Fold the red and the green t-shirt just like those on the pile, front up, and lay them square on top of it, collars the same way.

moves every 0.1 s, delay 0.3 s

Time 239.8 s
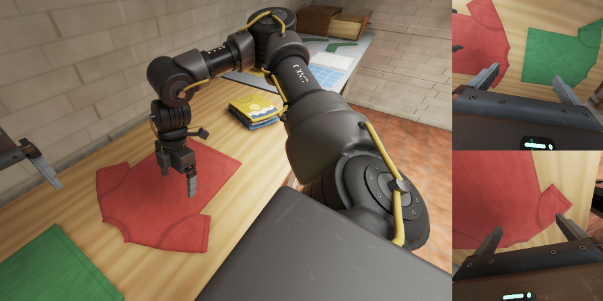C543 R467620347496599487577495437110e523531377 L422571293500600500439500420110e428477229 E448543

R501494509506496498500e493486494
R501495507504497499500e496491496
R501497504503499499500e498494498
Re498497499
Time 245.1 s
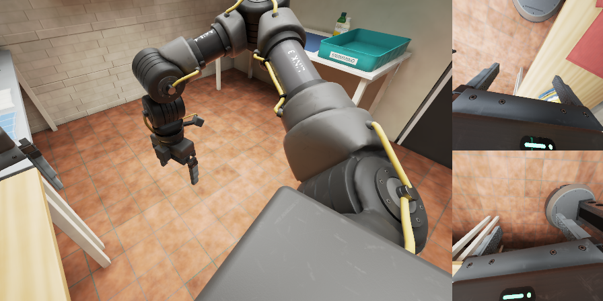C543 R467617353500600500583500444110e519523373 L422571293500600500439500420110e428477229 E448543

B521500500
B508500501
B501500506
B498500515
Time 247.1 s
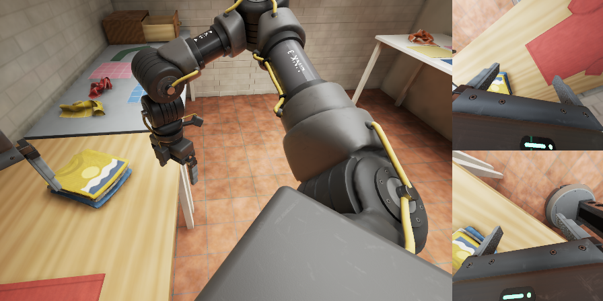C543 R467617353500600500583500445110e519523373 L422571293500600500439500420110e428477228 E448543

B500500569
B500500564
R501500500 B500500557
B500500549
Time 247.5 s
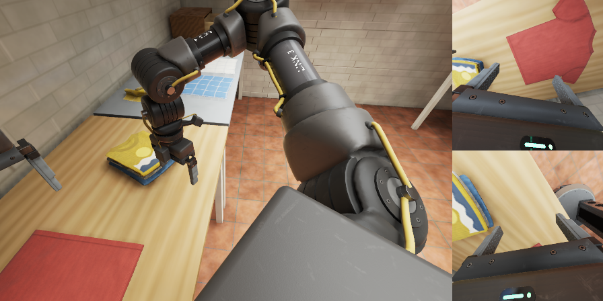C543 R467617353500600500583500445110e519523373 L422571293500600500439500420110e428477228 E448543

R501500500 B500500540
B500500531
L502499501 B500500521
B500500511
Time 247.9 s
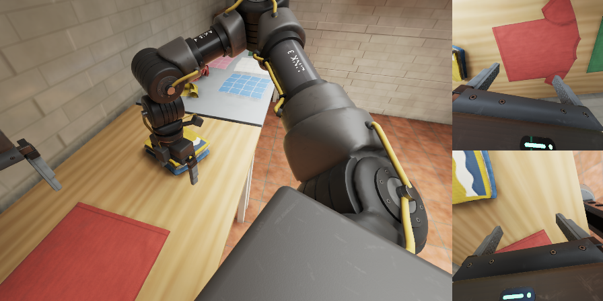C543 R467617353500600500583500445110e519523373 L422571293500600500439500420110e428477228 E448543

R502500501
hold
hold
L500500500
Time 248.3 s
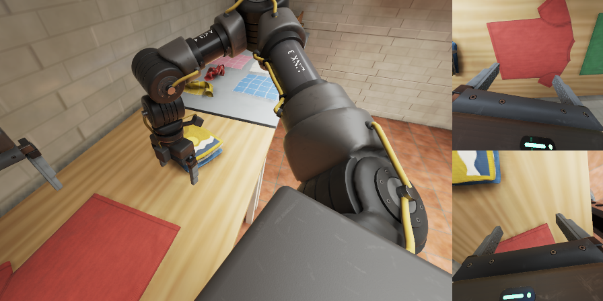C543 R467617353500600500583500445110e519523373 L422571293500600500439500420110e428477228 E448543

hold
hold
hold
E508503
E531510
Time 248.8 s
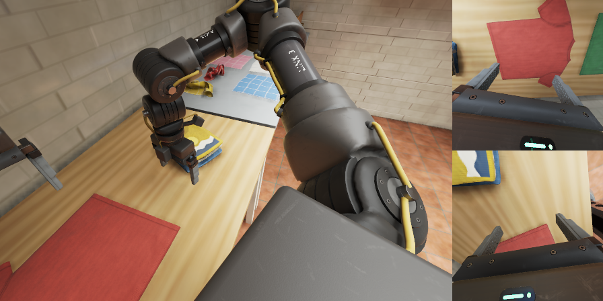C543 R467617353500600500583500445110e519523373 L422571293500600500439500420110e428477229 E448543

E564521
E598532
E624541
E635545
E632544
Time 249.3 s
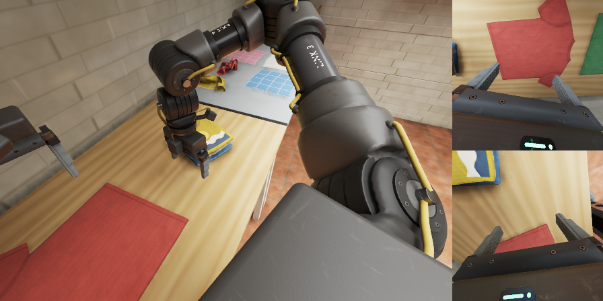C546 R485616357500600500574500433110e540522370 L432570305500600500428500430110e429476240 E457546

E612538
E579527
hold
hold
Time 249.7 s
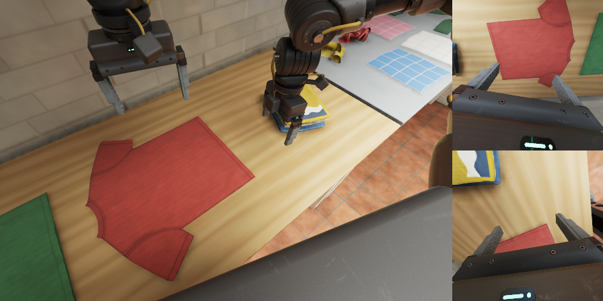C556 R553613351500600500529500404110e606519334 L480567333500600500403500477110e444473280 E488556

hold
hold
hold
hold
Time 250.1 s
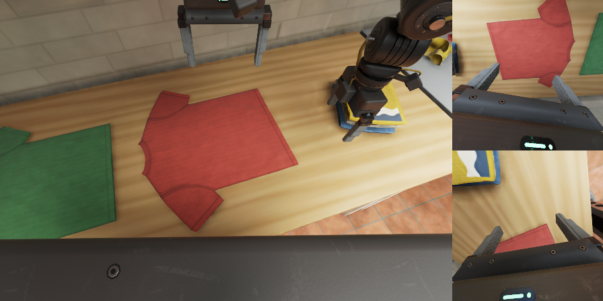C560 R576612339500600500509500400110e624518311 L501566337500600500400500498110e454472292 E500560

hold
L500501499500499500500
R499500499 L499501498500498500500
R497500499 L498503497500496500500
R496501498500499500494 L497505496500495500494
R494501498 L496507494500493500500
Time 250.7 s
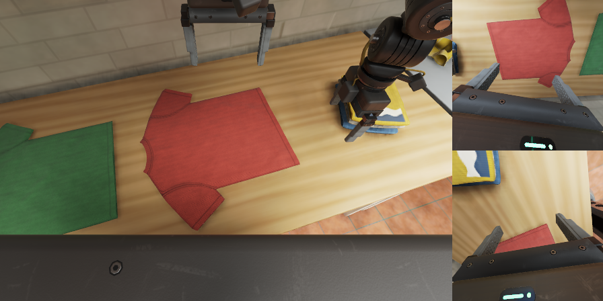C560 R576612339500600500508500400110e624518311 L502566337500600500400500497110e454472292 E500560

R494502497500499500493 L495509493500491500490
R492502497500499500500 L495511491500488500500
R492503496500498500494 L494513490500486500495
R491503496500498500500 L494515488500485500500
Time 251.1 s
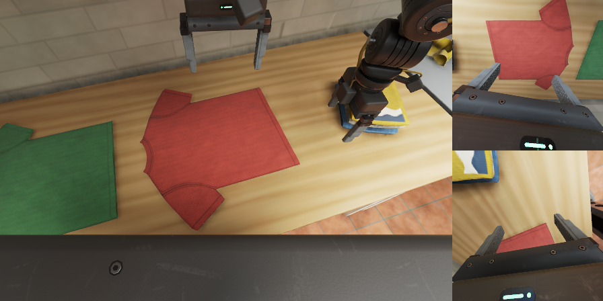C560 R574612338500600500509500400100e623518312 L500569334500600500401500488100e452472293 E500560

R490504496500498500495 L493517487500484500495
R490505496 L493518486500483500500
R490506496500498500495 L493519486500483500494
R490506496500498500500 L493519486500483500500
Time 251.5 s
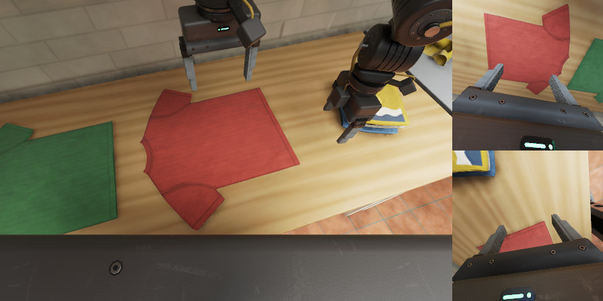C560 R571614337500600500512500401089e621519314 L498575330500600500405500467090e449473296 E500560

R490506496500498500495 L493519485500483500495
R491506496500498500500 L494519485500483500500
R491506496500498500494 L494519486500483500495
R491506496500498500500 L494520486500483500500e500506507
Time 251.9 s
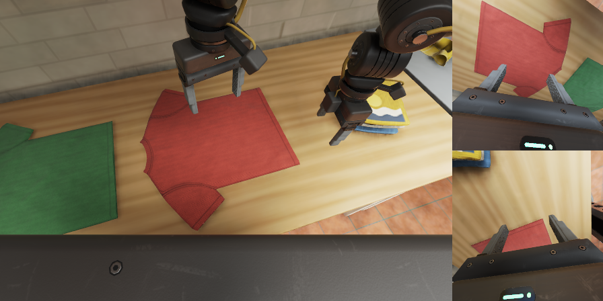C560 R567616335500600500514500401079e618520317 L495582324500600500416500446079e447476299 E500560

R492507496500498500495 L494520486500483500495e501507507
R492507496 L494521485500483500500e502508508
R492507496500498501495 L494521485500483500494e503509510
R492508497 L494521485500483500500e504509510
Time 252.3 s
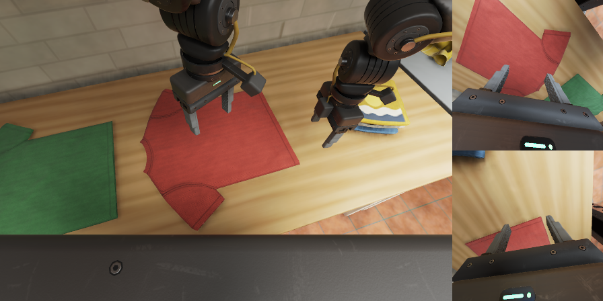C560 R563619333500600500517500401068e615521319 L493590319500600500431500427069e447478302 E500560

R493508497500498500495 L495521485500483500495e505510510
R493508497500498500500 L495521486500483500500e506511510
R493508497500498500494 L495522485500483500495e508512510
R493508497500498500500 L495522485500483500500e509513510
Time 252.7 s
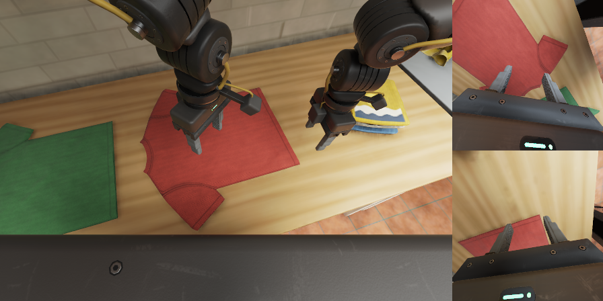C560 R560622332500600500519500402058e613524321 L491599313500600500451500413058e448482306 E500560

R493508497500498500496 L495522485500483500496e510514510
R494509497500498500500 L495522485500484500500
R494509497500498500500 L495523485500485500500e508521515
R494509498500498500500 L496523485500486499500e505527519
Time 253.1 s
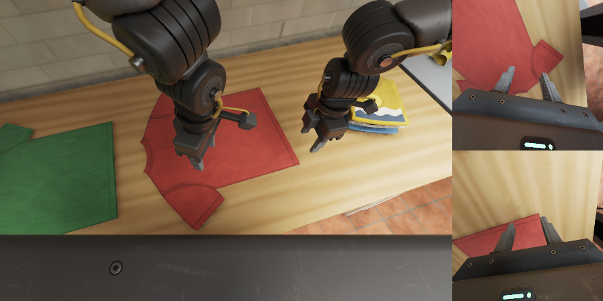C560 R557625331500600500522500403048e610526323 L489608307500600500473500404049e452487310 E500560

R494510498500498500495 L496524485500486499495e504531521
R495511498500498500500 L496525484500486500500e509530518
R495512497500498500500 L496525485500487500500e511532515
R496512497500498500500 L497525484500487500500e510535516
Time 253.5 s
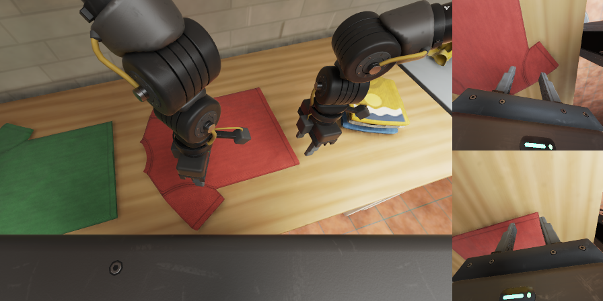C560 R555629330500600500525500403043e607529325 L487618301500600500493500400044e454498317 E500560

R495512497500498500495 L496526484500487500496e508540517
R495511499500498500500 L497525485500488500500e508541515
R496511498500498500500 L497524486500489500500e506541513
R497510498500498500500 L498520488500490500500e503539511
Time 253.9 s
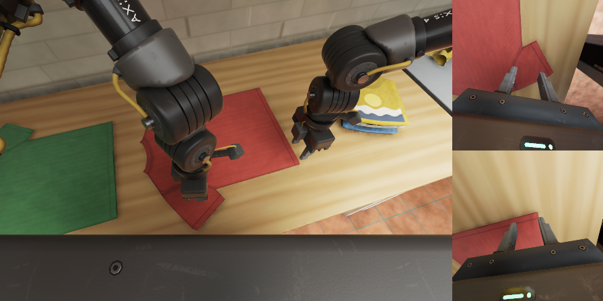C560 R553634329500600500528500404038e605533327 L486628294500600500512500401040e458512324 E500560

R498509499 L498517489500492500500e502535509
R498506499500499500500 L499513492500493500500e503526505
R498505499500499500497 L499511494500495500500
R499504499 L499508496500496500500
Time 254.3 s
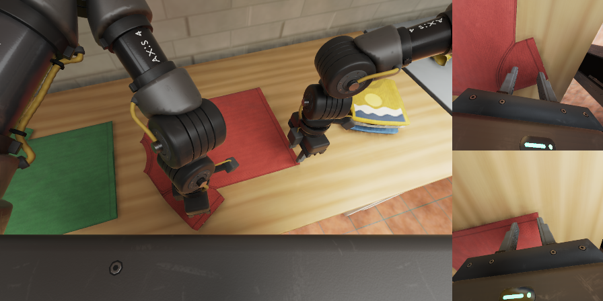C560 R552638328500600500530500405038e603536328 L485636289500600500526500403040e459527329 E500560

L499504497e501510501
R500501500 Le500508501
hold
hold
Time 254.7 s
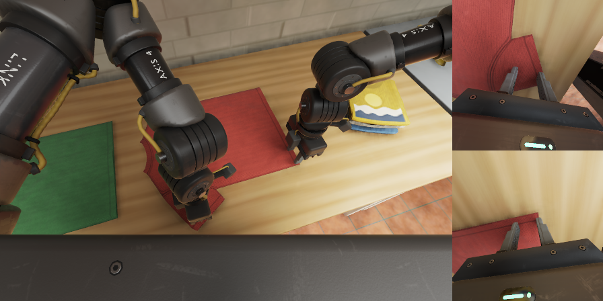C560 R551640328500600500531500405035e603537329 L485640288500600500531500405040e460533330 E500560

L500500500
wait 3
R500501500 L500502500
R500503500 L500503500
R500505500 L500505500
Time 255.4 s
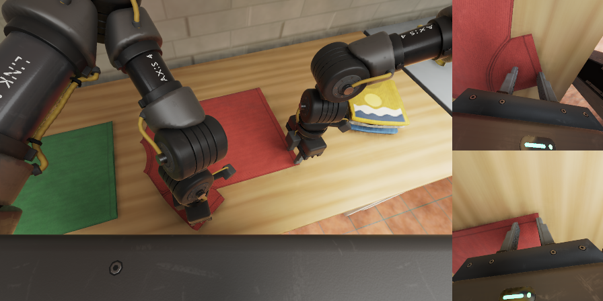C560 R551640328500600500531500405035e602537329 L485640287500600500531500405040e460534330 E500560

R500505500 L500505500
R500505500 L500505500e499510501
R500504500 L499504500e498511501
Le497509501
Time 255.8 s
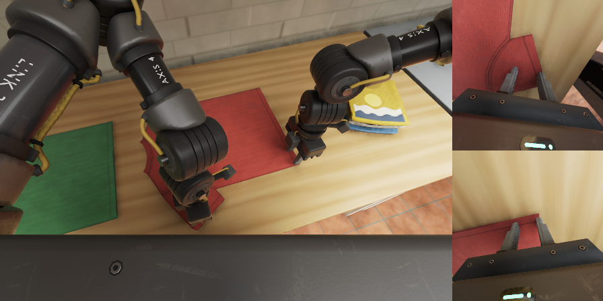C560 R551641328500600500531500405035e602539329 L485642287500600500531500405040e460536330 E500560

L500501500
hold
hold
R500500499
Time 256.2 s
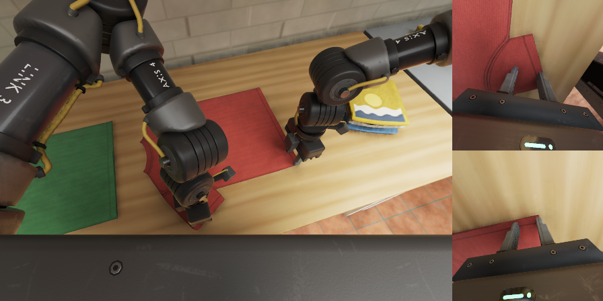C560 R551642328500600500531500405035e602539329 L485642287500600500531500405040e459538331 E500560

hold
R500502500 L500501500
L500502500
hold
L500500500500500500497
hold
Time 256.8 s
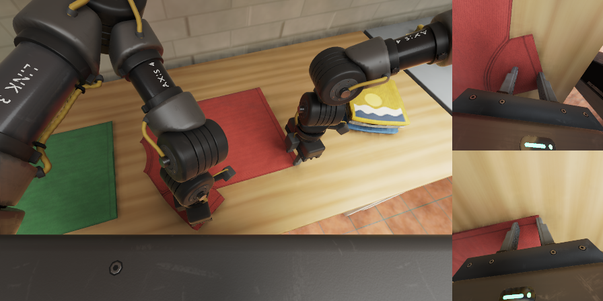C560 R552643328500600500531500405035e602540329 L485643287500600500531500405040e459539331 E500560

hold
hold
hold
hold
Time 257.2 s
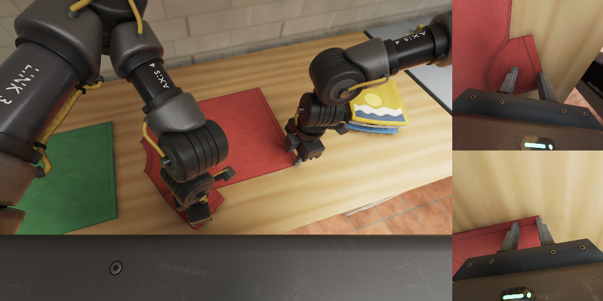C560 R552643328500600500531500405035e602540329 L485643287500600500531500405037e459539331 E500560

R500501500 L500501500
R500502500 L500502500
hold
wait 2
R500501500 L500502500
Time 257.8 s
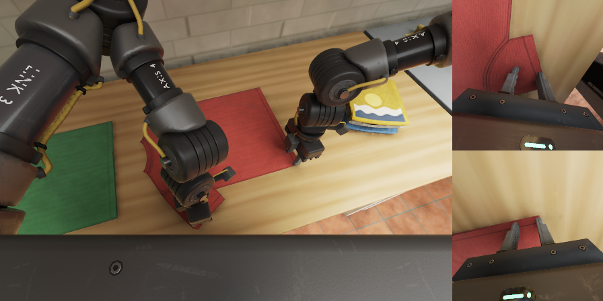C560 R552643328500600500531500405035e602540329 L485643288500600500531500405037e459539331 E500560

R500502500
L500502500
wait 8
R499502501500500500496 L500502501500500500496
R499502501500500500490 L499502502500500500490
R499502502500500500490 L499502503
R499502502499500500490 L499502504501500500490
R499502503499500500496 L499502503501500500495
R500502502500500500491 L499502503500500500490
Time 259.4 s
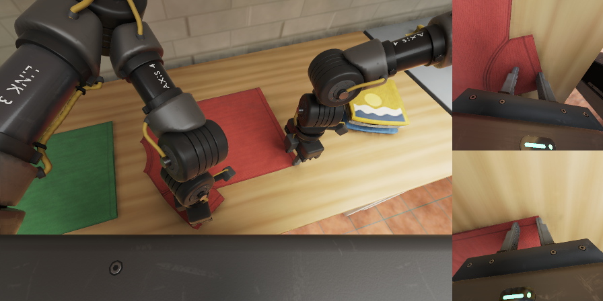C560 R551643329500600501531501405026e602540330 L485643288500600500531500405029e458539332 E500560

R499502502500500500491 L499502503
R499501503500500500491 L499502504500500501497
R499501503e497497501 L498502504
R500502502 L499502503500500500495
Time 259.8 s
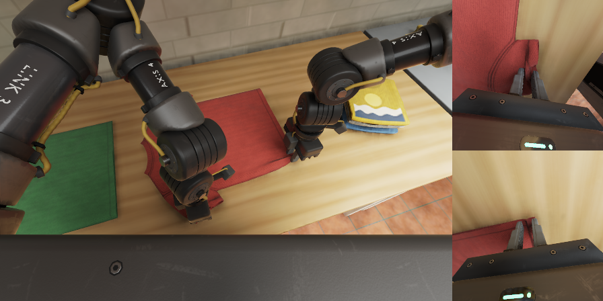C560 R551643329500600500531500405021e602540330 L484643289501600500531500405016e457539332 E500560

R500501502500500500497 L499502503
R499501503 L499502503500500500497
L498502504
R499501503500500500497 L498502503500500500504
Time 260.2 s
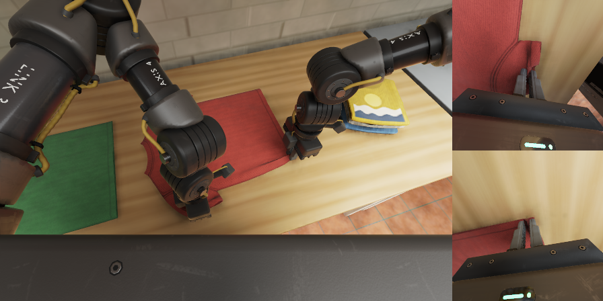C560 R551644330500600500531500405010e601540330 L484644290500600500531500405008e455540332 E500560

L499502503
hold
L499502501501500501497
hold
